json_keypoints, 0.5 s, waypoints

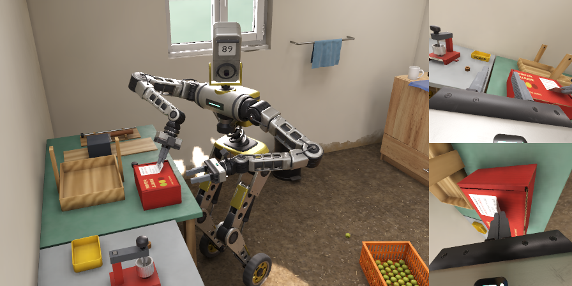R 445 6 112, 58 11 -81, -78 36 -51, 0. L 481 252 154, 92 -38 -5, -38 -92 2, 50. Base. Camera 1307 1242 909, -62 -65 -43, -72 70 -1
{"right": {"points": [375.6, -7.8, 209.3, 452.5, 1.9, 117.1, 436.8, 9.2, 106.9]}, "left": {"points": [370.3, 298.4, 160.8, 467.5, 220.1, 155.1, 494.4, 284.9, 153.8]}, "base": [0.0, 0.0, 0.000]}

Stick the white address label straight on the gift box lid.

{"right": {"points": [376.3, -7.7, 208.2, 458.2, -0.7, 119.1, 431.5, 11.7, 102.0]}, "left": {"points": [370.6, 297.4, 160.5, 468.2, 219.4, 154.9, 494.8, 284.3, 153.3]}, "base": [0.0, 0.1, 0.000]}
